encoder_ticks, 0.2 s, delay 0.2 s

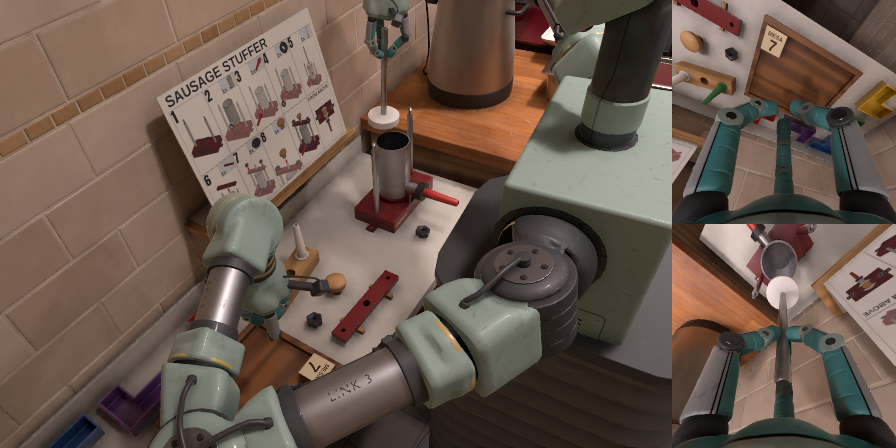R joints 123 53 -107 88 143 -119 62, 522 -378 411, 10 -6 -99, 97 20 9, 7, tips 0 -13 146, 9 5 146, -9 6 147. L joints 79 60 -70 129 125 -116 68, 409 257 257, 12 -8 -99, -77 62 -15, 17, tips 0 17 146, 14 -9 146, -14 -8 146. Torso joints 492. Base. Camera 1 602 921, 43 -60 -68, -85 -51 -10
3446,2652,825,3049,3678,692,2748,7,0,-13,146,9,5,146,-9,6,147,2944,2728,1251,3517,3475,727,2820,17,0,17,146,14,-9,146,-14,-8,146,492,0,0,2048

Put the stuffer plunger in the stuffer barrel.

3456,2642,827,3081,3774,644,2683,24,0,12,130,-20,-11,121,21,-15,120,2944,2728,1251,3517,3475,727,2820,17,0,16,147,14,-8,146,-14,-8,147,492,0,0,2048
